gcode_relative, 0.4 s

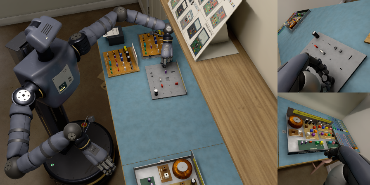R 544 -277 224, 0 0 -100, 100 0 0, 96, tips 15 -12 123, 21 106 124, 4 106 125, -13 107 122, -28 104 102. L 429 563 50, -1 3 -100, -35 94 3, 17, tips 15 -32 125, 24 -63 125, 6 -64 125, -10 -40 65, -21 -39 59. Base. Camera 1069 -729 1486, -35 53 -77, 87 50 -6

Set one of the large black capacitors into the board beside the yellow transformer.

T2 G91 G1 X0.1 Y0.1 Z7.7 A0.0 B0.0 C0.0 S1.0
T2 M100 (thumb) -0.6 -3.6 -1.2
T2 M100 (index) 0.2 3.6 -0.7
T2 M100 (middle) 0.1 2.9 -0.9
T2 M100 (ring) 0.0 0.1 -2.4
T2 M100 (little) 0.9 -1.1 -2.4
